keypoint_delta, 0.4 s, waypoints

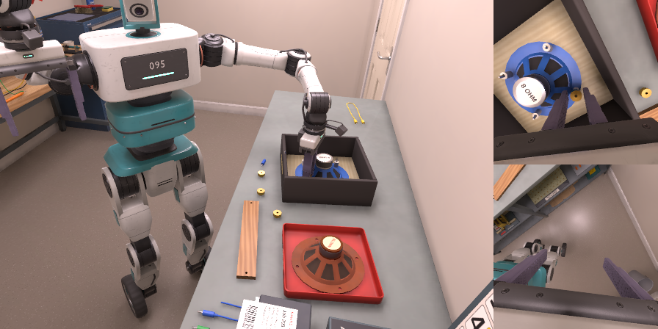R -438 356 700, 0 100 0, -82 0 -58, 128. L 215 663 937, 0 100 0, -43 0 -90, 34. Base. Camera 717, 1 55 83, 100 -2 0

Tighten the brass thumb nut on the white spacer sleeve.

L500500499551500503449500499 B500500500
